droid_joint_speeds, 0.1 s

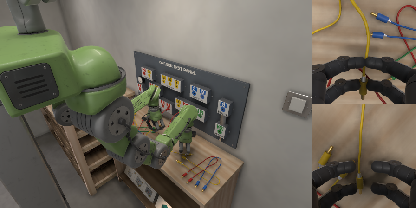R joints -15 22 8 68 140 124 109, 538 -62 29, -5 5 -100, 73 68 -1, 20, tips 19 -18 131, 18 18 130, -18 18 131, -18 -18 130. L joints -8 -1 38 70 129 135 47, 507 139 79, 0 0 -100, 0 100 0, 0, tips 19 8 130, 18 -5 131, -18 -12 130, -18 11 129. Torso joints 754. Base. Camera -58 -574 805, 54 67 -51, 75 -66 -6

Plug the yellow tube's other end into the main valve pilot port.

[0.02, 0.04, -0.10, -0.09, 0.13, -0.23, 0.10, 0.83, 0.000, 0.000, 0.000, 0.000, 0.000, 0.000, 0.000, 0.000, 0.000, 0.000, 0.000, 0.000, 0.00, 0.00, 0.01, 0.00, -0.01, 0.01, -0.01, 1.00, 0.000, 0.000, 0.000, 0.000, 0.000, 0.000, 0.000, 0.000, 0.000, 0.000, 0.000, 0.000, 0.000, 0.000, 0.000, 0.00]
